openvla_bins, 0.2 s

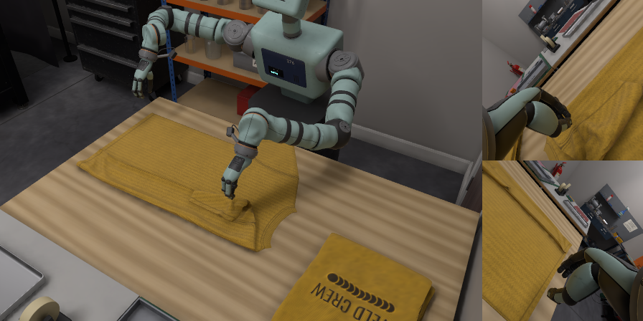R -339 -240 1505, -1 76 65, -51 55 -66, 30, tips 13 18 104, 17 61 105, 3 61 105. L -26 88 1182, -1 76 65, 51 -55 66, 0, tips 13 -36 102, 17 -45 103, 3 -47 104. Base. Camera 923, 1 -76 -65

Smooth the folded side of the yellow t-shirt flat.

128 128 128 128 128 128 97 128 128 128 128 128 128 128 128 128 123 144 133 128 128 128 0 127 140 133 129 120 131 128 125 130 128 128 128
